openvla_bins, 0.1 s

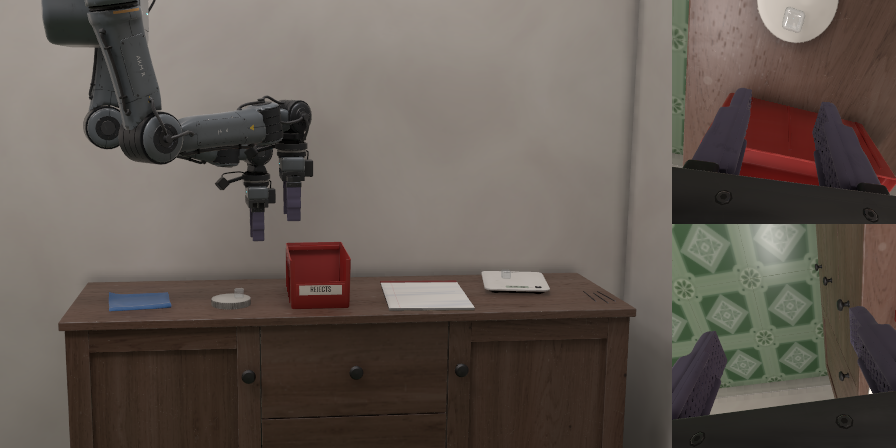R -96 -26 2034, 0 99 16, -13 -16 98, 94. L -196 26 2313, 0 99 17, -18 -16 97, 48. Base. Camera 1380, 0 -99 -16

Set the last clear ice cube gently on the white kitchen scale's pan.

128 128 128 128 128 128 255 128 128 128 128 128 128 131 124 127 128
